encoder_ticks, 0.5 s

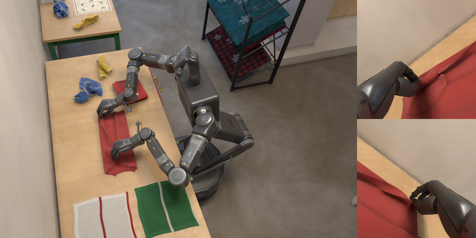R joints 82 48 -91 120 6 -72 88, 578 -155 815, 49 0 -87, 87 0 49, 0, tips 18 52 120, 30 57 126, 4 55 124, -12 50 122, -27 52 109. L joints 75 46 -79 125 9 -80 81, 549 141 829, 44 0 -90, -90 0 -44, 0, tips 14 -51 119, 17 -57 125, 3 -54 124, -13 -51 121, -28 -52 109. Torso joints 175. Base. Camera 594 1142 2383, -23 -58 -78, -95 30 6
2983,2589,1017,3408,2115,1229,3055,0,18,52,120,30,57,126,4,55,124,-12,50,122,-27,52,109,2901,2571,1147,3471,2156,1135,2966,0,14,-51,119,17,-57,125,3,-54,124,-13,-51,121,-28,-52,109,175,0,0,2048

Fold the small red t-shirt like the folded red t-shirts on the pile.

2971,2591,1014,3413,2086,1227,3067,0,20,74,105,20,36,117,5,46,121,-12,51,122,-27,52,109,2892,2575,1132,3478,2131,1137,2981,0,19,-71,107,20,-35,116,4,-45,120,-13,-50,121,-27,-52,109,175,0,0,2048
